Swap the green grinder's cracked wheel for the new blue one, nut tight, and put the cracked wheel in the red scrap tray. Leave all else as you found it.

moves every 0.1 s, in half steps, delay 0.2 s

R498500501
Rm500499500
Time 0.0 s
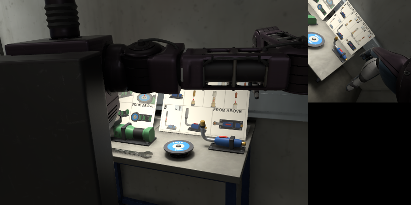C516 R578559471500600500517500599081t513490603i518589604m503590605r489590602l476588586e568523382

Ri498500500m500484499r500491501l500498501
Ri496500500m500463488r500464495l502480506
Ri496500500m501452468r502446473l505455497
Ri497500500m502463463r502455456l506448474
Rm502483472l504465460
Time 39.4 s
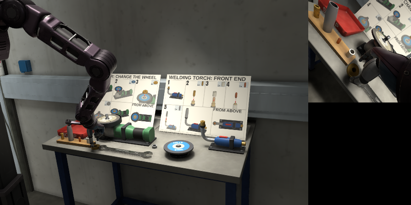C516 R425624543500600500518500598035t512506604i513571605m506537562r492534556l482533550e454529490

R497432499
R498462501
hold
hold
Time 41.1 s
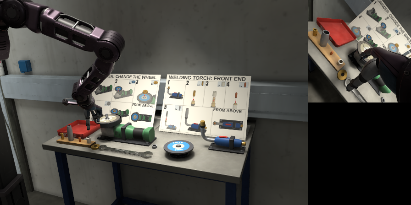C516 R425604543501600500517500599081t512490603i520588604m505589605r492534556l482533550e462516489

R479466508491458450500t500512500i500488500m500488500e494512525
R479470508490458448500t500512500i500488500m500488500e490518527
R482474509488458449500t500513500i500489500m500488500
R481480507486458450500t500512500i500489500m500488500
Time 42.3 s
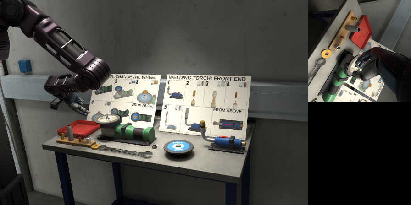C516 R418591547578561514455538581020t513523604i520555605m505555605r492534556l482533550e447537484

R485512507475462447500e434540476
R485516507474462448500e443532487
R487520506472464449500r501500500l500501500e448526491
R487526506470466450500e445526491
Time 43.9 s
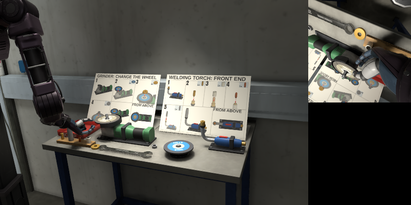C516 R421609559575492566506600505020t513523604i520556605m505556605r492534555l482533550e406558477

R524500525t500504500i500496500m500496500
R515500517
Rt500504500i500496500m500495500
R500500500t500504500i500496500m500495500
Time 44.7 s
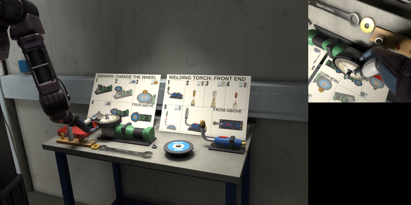C516 R427610565575493566505600505007t513529604i520549605m505549605r492534555l482533550e410558482

Rt500501500i500495500
Rt500505498i499498499m500496498
Rt502520491i497491495m499488494r500500498l500500498
Rt504533481i496484491m499482490
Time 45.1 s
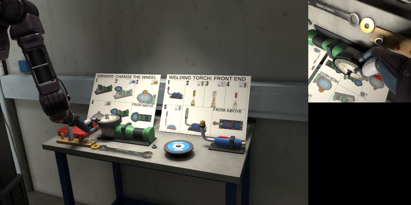C516 R427610565575493566505600505005t513530605i520546606m505549605r492534555l482533550e410558482

Rt506536477i496481490m499481489r500500497l501500498
Rt506535478l501501498
Rr500500498
Rm499482489r500500498l500500498
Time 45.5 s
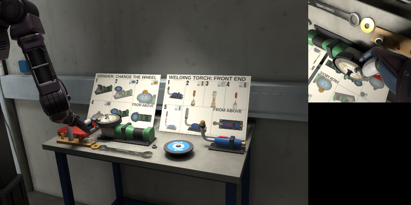C516 R427610565575493566505600505000t513533603i519546605m504545605r492534553l482533548e410558482

Rr499500498l500500498
R498498501
R498490501t505534478r500500498l500500498
R497480499
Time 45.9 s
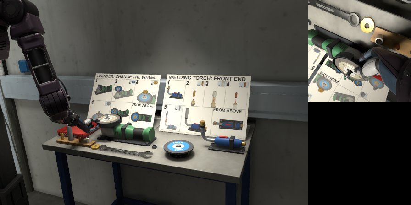C516 R427610565575493566505600505000t513533604i520546605m505545605r492534551l482534546e410558482

R497466499
R498454501r500501498l500501498
R491446505499498498500
R480446510499494498500
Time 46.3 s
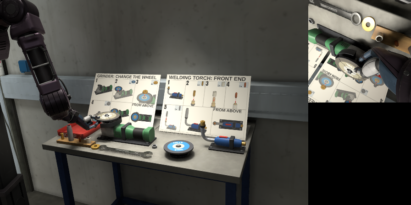C516 R427605565575493566505600505000t514533603i520546605m505545605r492534549l482534544e411558481

R453464526500482500500
R424486544498472501500t504534479r499501499
R404502558493466504500
R396510565488464507500
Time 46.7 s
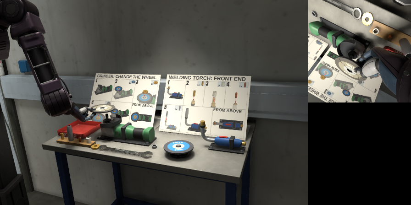C516 R420596568569494572504600504000t514533603i520546605m506545605r492534547l482535543e412557480

R403518568480468514500
R415522568472474519500
R432520557471480518500
R449516543478484513500
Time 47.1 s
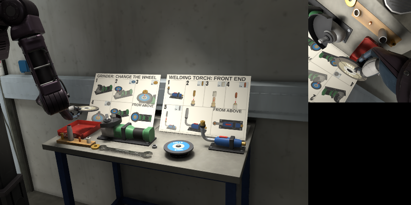C516 R399599582550508586496600493000t513533603i520546605m506545605r491535547l482535543e407559490

R472510524488492507500
R489504509495496503500
R497500499
hold
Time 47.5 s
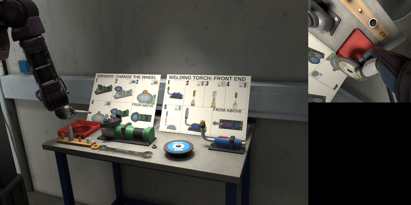C516 R390603590541524588490597479000t513533604i520546605m506545605r491535547l482535543e403560501

hold
hold
R500522504489498502500
R504546507479498503500
R504554507477498504500
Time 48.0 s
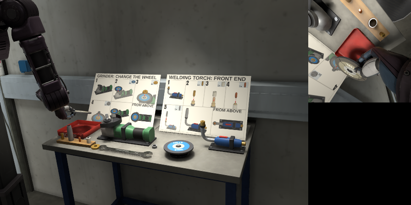C516 R390603590540524588490597478000t513533604i520546605m506545605r491535547l482535543e404560501

R501550506480498505500
R499540503488498503500
R500528500
R496516498
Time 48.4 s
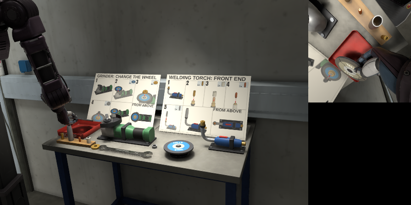C516 R391614592538538584487592464000t513533604i520546605m506545605r491535547l482535543e403559508

R496504498
hold
hold
R500496500t502527486i497486493m498486492r500501500
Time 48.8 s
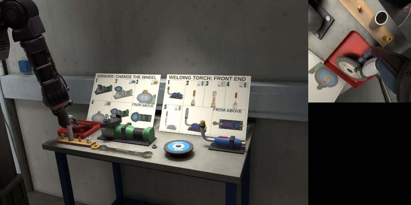C516 R391618592538540583487591462000t513533604i520546605m506545605r491535547l482535543e402558509

R498494501500500500500t500510496i499495498m499495497
R497494499t500499500i499501500m500501500r500499500
R496492498t500498500i498504501m499503500r500499500
R493488485t500496500i500505500m500505500
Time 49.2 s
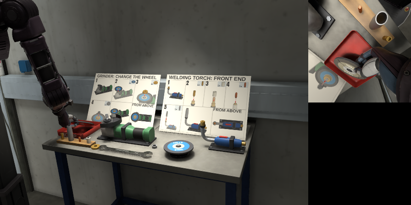C516 R391618592538540583487591461001t513532604i523544604m507546605r491536547l482535543e402558509

R486482473t500493500i500509500m500508500r500500503l500500502
R482478466i499509499m499508499r500499503l500499502
R483474468502500499500t500494500i499509499m499508499r500499506l501498505e497506464
R486464473510502497500i499504500m499506499l500499503
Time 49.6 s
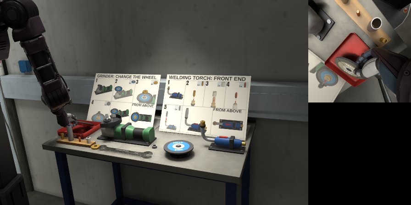C516 R390615589537540583487591461011t513528604i521551605m506551605r491535547l482535543e403559506

R488454479517504497500i500500501m500502501r500500503
R491450485520504498500i500498501m500499501r500500502l500500501
R496454486517504497500m501497501r500500502l500500501
R508460474511504496500e505502462
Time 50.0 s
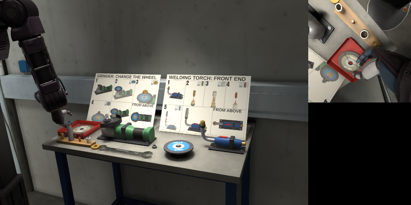C516 R387607583539535585488594467024t513522604i520559605m505560604r491534553l482533547e403560499

R523468456507506496500l500500501e501500439
R543482428507510496500r500500501l501500501e502496410
R557496405509514495500l501500501e503486389
R565504395509516495500l501500501e514476387
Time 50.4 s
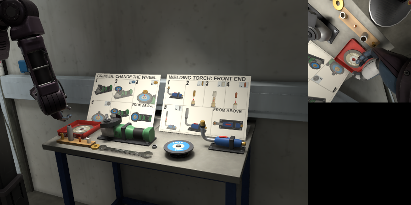C516 R389599577542527587488596476022t513522604i520557605m506557605r492534555l481533548e404560490

R569506393509518495500l500500501
R575506404507516496500
R585506416504514495500
R596506431502512496500
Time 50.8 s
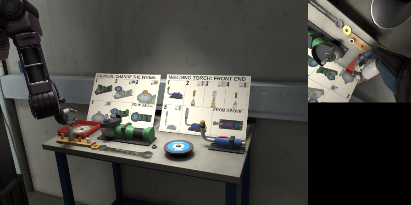C516 R403598556552520583489598483022t513522604i520557605m506557605r492534556l482533549e408555467

R605504442502512499500
R611504447500510500500
R612504449499510498500
R612506449499510498500
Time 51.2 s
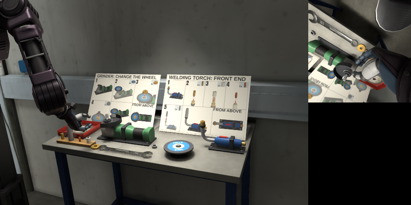C516 R424599540559518578489598486022t513522604i520557605m506557605r492534556l482533550e420545454

R611506447500512500500e541448475
R611506447500510500500e533452478
R610508446499510498500e532454483
R607516441498508501500e529462490
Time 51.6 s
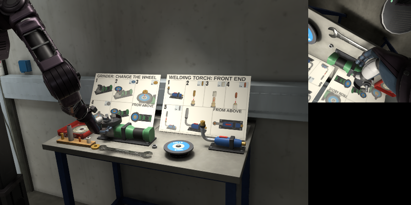C516 R448601529565518574488598487022t513522604i520557605m506557605r492534556l482533550e432533448

R601524439497506502500
R601534435497504502500
R594540432495502503500
R592542431495500503500
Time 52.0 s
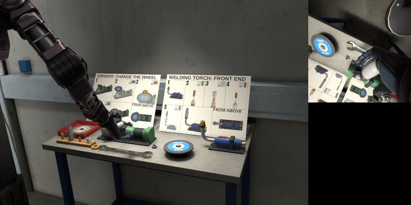C516 R472604516569519570487598487022t513522604i520557605m506557605r492534556l482533550e438525445

R586540434495500503500
R569534444
R551524460497502502500
R525512480
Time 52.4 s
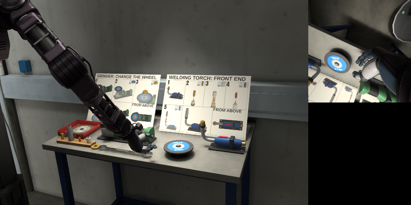C516 R492613502568522570484598484022t513522604i520557605m506557605r492534556l482533550e438527447

R509504495498500501500
hold
hold
hold
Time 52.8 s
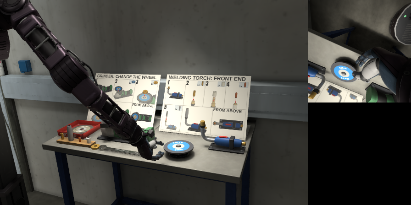C516 R499616496568524569483597483022t513522604i520557605m506557605r492534556l482533550e437530450

hold
hold
R498498504
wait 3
R511520519502500496500
R525538534504500495500
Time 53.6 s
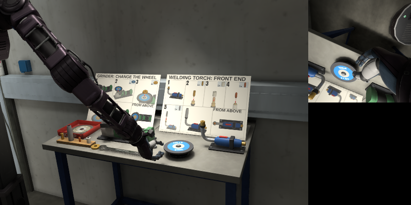C516 R499616496568524569483597483022t513522604i520557605m506557605r492534556l482533550e437530450

R528536539
R527520537
R530510534
R527504530
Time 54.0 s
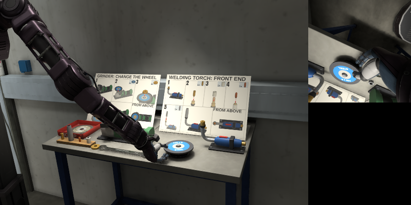C516 R504623503569521570485598485022t513522604i520557605m506557605r492534556l482533550e436539460

R517502520
hold
R499500503m499503500
Rt500503500i500495500m500496500
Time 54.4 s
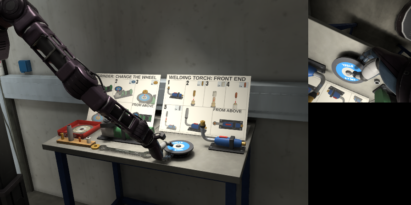C516 R509624507569521569485598485021t513522604i520557605m506554605r492534556l482533550e439541470

hold
Rt500503501i500495500
Rt499503501i500494500m500495500
Rt499503500i500495500m499500500
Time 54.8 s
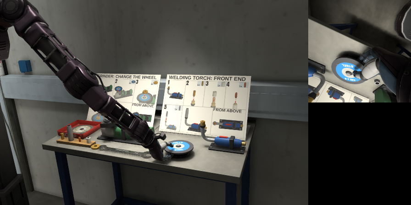C516 R509624507569522569485598485015t513524604i520553605m506551605r492534556l482533550e439541470

Rt500505500i500494500
R497498502502500499500t500506500i500494500m500502500
Rt500505500i500499500
Rt500505500
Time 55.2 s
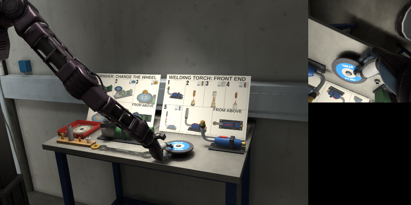C516 R509624507569521569485598485009t513528605i520548606m505551605r492534556l482533550e439541470

Rt501507498i499493498m500497499
Rt502521491i496484494m499489495r500500498l501500499
Rt504532481i494477489m499483491l501500498
Rt505535477i494476487m499484490r500500497
